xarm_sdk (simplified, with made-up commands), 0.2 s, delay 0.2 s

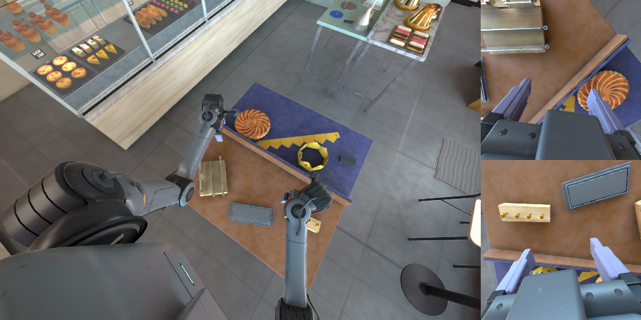R 459 -9 291, 3 7 -100, -58 81 3, 94. L 453 481 276, 5 0 -100, 73 69 4, 94. Base. Camera 199 44 1021, 27 31 -91, 75 -66 0
right.set_servo_cartesian([458.9, -8.6, 291.1, 178.1, 3.8, -144.5])
right.set_gripper_position(850)
left.set_servo_cartesian([453.2, 481.2, 276.1, 177.9, 2.3, 133.3])
left.set_gripper_position(850)
base.move(0.0, 0.0, 0.0)

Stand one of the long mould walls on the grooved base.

right.set_servo_cartesian([459.0, -7.9, 291.2, 178.0, 3.9, -144.5])
left.set_servo_cartesian([453.5, 482.0, 276.5, 177.9, 2.2, 133.3])
base.move(7.2, -12.2, 1.7)
